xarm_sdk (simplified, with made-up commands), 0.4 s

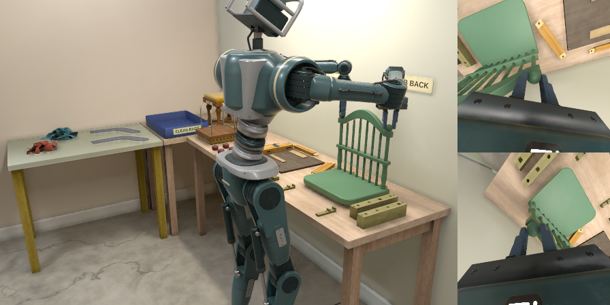R 565 -142 318, -1 1 -100, -86 51 1, 26. L 565 134 320, 1 0 -100, 51 86 1, 26. Base. Camera -763 -1311 765, 43 85 -31, 89 -46 -3
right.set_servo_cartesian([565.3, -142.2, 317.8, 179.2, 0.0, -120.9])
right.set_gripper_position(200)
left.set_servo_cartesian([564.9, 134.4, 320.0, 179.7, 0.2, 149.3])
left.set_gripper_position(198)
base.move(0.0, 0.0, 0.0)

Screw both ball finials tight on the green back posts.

right.set_servo_cartesian([564.7, -142.3, 321.1, 178.7, 0.0, -114.1])
right.set_gripper_position(316)
left.set_servo_cartesian([565.2, 134.6, 323.2, 179.9, 0.3, 156.3])
left.set_gripper_position(314)
base.move(0.0, 0.1, 0.0)
